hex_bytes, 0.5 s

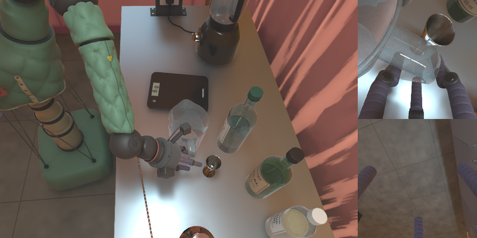R -433 500 272, 0 100 0, 94 0 33, 102. L 81 705 265, 71 70 8, 65 -61 -46, 40. Camera 1746, 5 86 51, 100 -6 0

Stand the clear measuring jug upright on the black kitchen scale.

8037FD7FF80080080000180D7F9804800800800E82
